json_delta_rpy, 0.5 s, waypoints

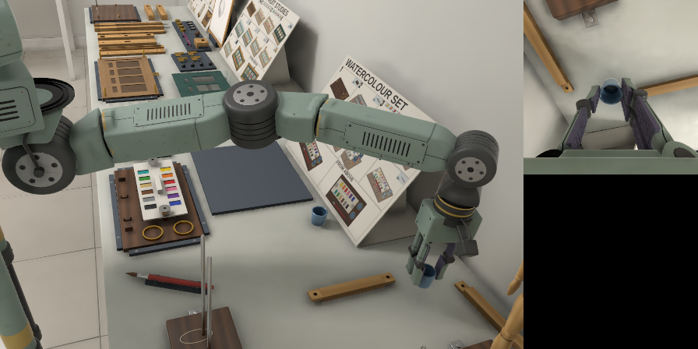R 756 -446 75, 1 0 -100, -86 51 -1, 35. Base. Camera 153 -719 667, 49 65 -58, 83 -56 7

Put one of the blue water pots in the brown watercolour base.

{"arm": {"position": {"x": -45.2, "y": 110.3, "z": 37.0}, "rotation": {"roll": 0.2, "pitch": 0.6, "yaw": -2.1}, "grip": 0.25}, "base": {"forward": -0.1, "left": 0.1, "turn_left": 0.0}}
